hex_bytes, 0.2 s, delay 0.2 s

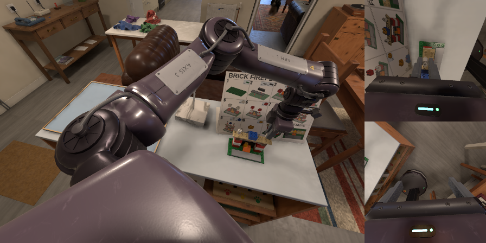R 514 283 -77, 4 100 1, 51 -1 -86, 110. L 356 512 353, 0 100 0, -27 0 -96, 14. Base. Head 54 50. Camera 635, 0 77 63, 100 0 0

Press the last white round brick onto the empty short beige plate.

8008008008008008000007FF808829800800800FF0800800800800800
